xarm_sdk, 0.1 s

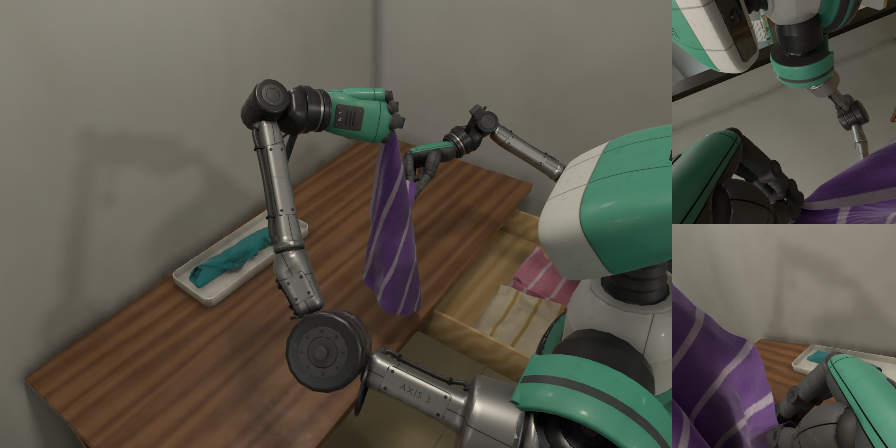R 491 -226 1062, -16 81 -56, 95 28 13, 0, tips 15 40 125, 23 48 125, 6 48 126, -10 43 56, -22 41 51. L 457 -58 1310, 10 -93 -35, 99 10 1, 0, tips 15 -42 124, 23 -47 125, 6 -44 124, -10 -43 56, -22 -42 51. Base. Camera 80 603 1708, 47 -63 -62, -82 -57 -4
right.set_servo_cartesian([490.9, -226.4, 1062.0, 167.3, -54.7, 116.6])
right.set_gripper_position(0)
right.move_thumb(15.0, 40.3, 125.0)
right.move_index(23.4, 47.9, 124.9)
right.move_middle(6.2, 48.0, 125.5)
right.move_ring(-9.8, 42.6, 55.6)
right.move_little(-21.9, 41.4, 50.7)
left.set_servo_cartesian([457.3, -57.9, 1310.0, 177.8, 69.4, 93.8])
left.set_gripper_position(0)
left.move_thumb(15.4, -41.8, 124.4)
left.move_index(23.3, -47.1, 124.6)
left.move_middle(5.7, -44.0, 123.9)
left.move_ring(-9.8, -42.7, 56.1)
left.move_little(-22.0, -41.6, 50.7)
base.move(0.0, 0.0, 0.0)

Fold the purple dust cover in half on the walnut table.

right.set_servo_cartesian([484.6, -226.5, 1086.7, 164.9, -50.2, 116.6])
right.move_thumb(19.1, 72.0, 109.7)
right.move_index(19.1, 34.1, 118.7)
right.move_middle(4.5, 33.7, 117.3)
right.move_ring(-10.0, 42.1, 56.1)
right.move_little(-21.2, 40.6, 51.3)
left.set_servo_cartesian([457.8, -26.7, 1304.5, 178.3, 68.7, 94.8])
left.move_thumb(18.6, -70.8, 110.2)
left.move_index(18.8, -33.6, 117.8)
left.move_middle(4.2, -32.6, 116.8)
left.move_ring(-9.9, -42.1, 56.4)
left.move_little(-21.4, -41.0, 51.2)
base.move(-0.1, 0.0, 0.0)
